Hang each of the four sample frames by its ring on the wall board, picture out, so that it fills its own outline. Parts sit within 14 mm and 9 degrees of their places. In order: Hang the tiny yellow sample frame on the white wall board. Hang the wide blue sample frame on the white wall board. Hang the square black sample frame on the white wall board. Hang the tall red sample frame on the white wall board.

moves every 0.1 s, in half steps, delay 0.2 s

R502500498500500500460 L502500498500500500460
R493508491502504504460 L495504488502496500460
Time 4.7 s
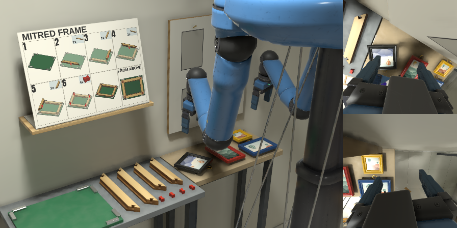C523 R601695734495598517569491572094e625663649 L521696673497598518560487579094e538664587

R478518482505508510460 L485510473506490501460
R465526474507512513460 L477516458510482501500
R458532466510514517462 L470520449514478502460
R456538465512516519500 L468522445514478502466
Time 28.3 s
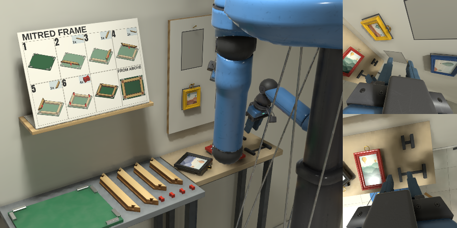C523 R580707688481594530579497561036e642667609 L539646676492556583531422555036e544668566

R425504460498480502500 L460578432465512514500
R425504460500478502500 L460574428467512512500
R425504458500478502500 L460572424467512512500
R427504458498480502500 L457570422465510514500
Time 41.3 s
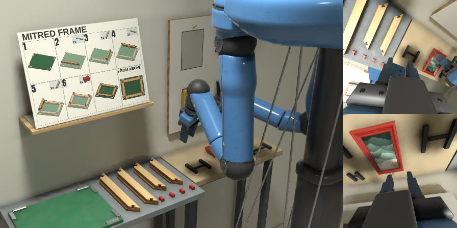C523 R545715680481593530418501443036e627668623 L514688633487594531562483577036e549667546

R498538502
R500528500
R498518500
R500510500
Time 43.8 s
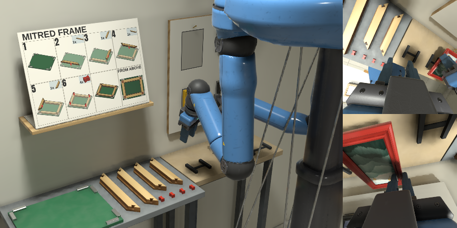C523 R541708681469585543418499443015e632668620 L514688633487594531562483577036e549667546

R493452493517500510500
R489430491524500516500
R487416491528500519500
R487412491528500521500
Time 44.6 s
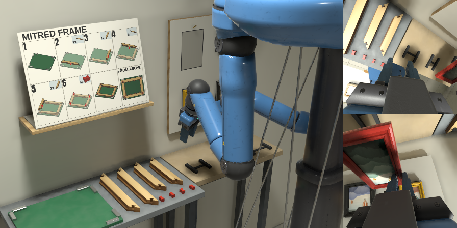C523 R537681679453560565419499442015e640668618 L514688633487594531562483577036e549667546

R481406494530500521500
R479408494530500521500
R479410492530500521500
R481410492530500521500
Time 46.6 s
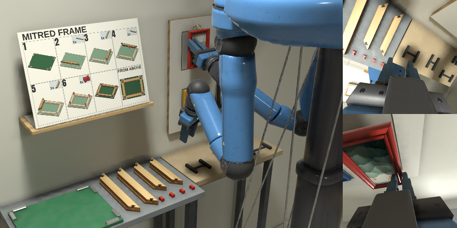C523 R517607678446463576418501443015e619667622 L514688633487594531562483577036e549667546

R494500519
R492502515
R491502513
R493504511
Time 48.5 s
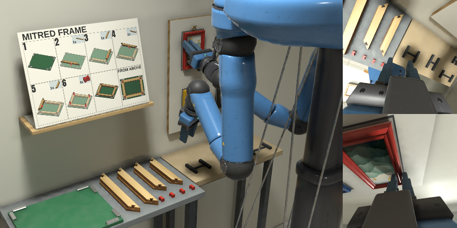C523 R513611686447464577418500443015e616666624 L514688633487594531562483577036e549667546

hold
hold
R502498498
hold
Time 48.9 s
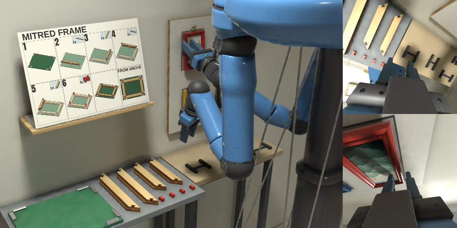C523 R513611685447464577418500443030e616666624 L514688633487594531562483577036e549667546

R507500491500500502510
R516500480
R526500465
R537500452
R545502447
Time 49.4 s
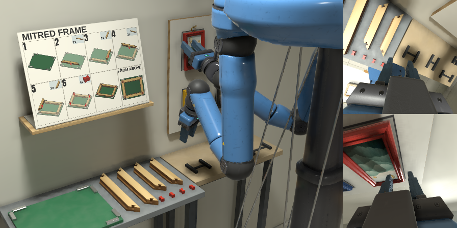C523 R515611683447463577418500443040e619667623 L514688633487594531562483577036e549667546

R551506450
R556510458
R561516467
R558518480
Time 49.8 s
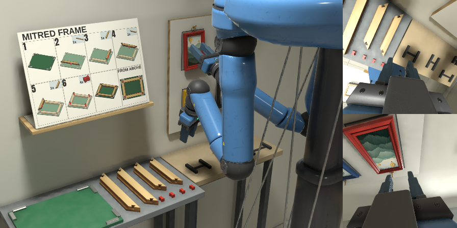C523 R525612672447464576418500443040e631668620 L514688632487594531562483577036e549667546

R549516489
R534512494
hold
hold
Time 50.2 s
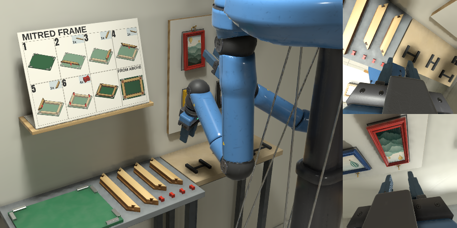C523 R535615669447464576418500443040e641668620 L514688633487594531562483577036e549667546

hold
hold
hold
hold
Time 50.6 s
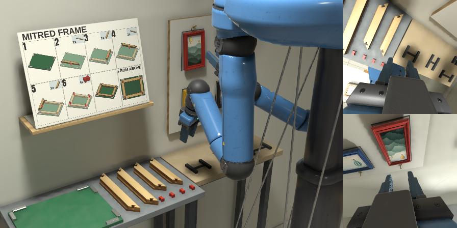C523 R537616669447463577418500443040e643668620 L514688633487594531562483577036e549667546

hold
hold
hold
hold
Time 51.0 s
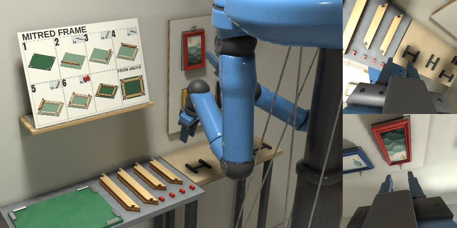C523 R537616669447463577418500443040e643668620 L514688633487594531562483577036e549667546

hold
hold
hold
hold
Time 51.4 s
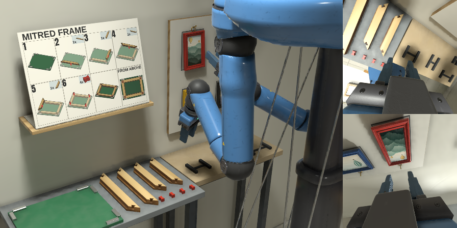C523 R537616669447463577418500443040e643668620 L514688633487594531562483577036e549667546

hold
hold
hold
hold
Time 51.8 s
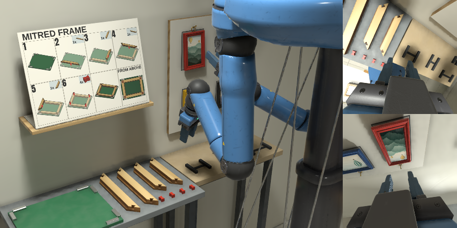C523 R537616669447463577418500443040e643668620 L514688633487594531562483577036e549667546

done
